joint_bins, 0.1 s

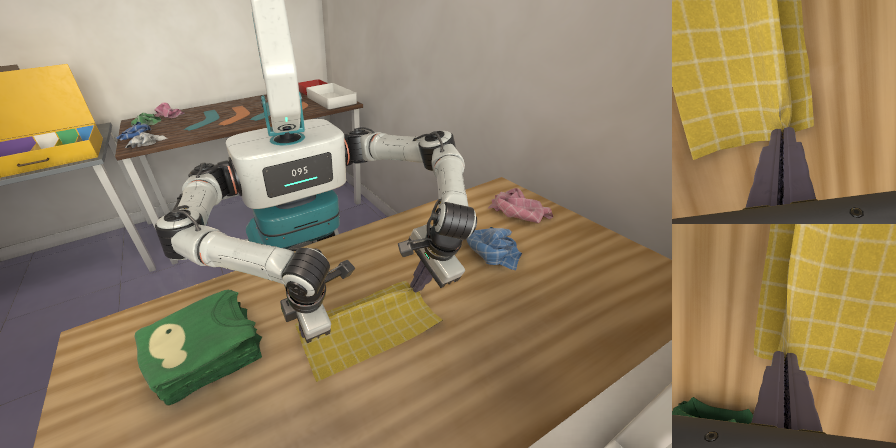R joints 99 18 -94 58 -70 107 -47, 509 -139 841, -31 0 -95, 95 0 -31, 2. L joints 105 18 -107 57 -60 102 -53, 514 155 841, -31 0 -95, -95 0 31, 2. Torso joints 195. Base. Camera 960 -233 1450, -75 31 -59, 42 91 -6

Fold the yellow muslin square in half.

127 126 128 123 129 130 126 0 126 126 128 123 129 131 125 0 128 128 128 128
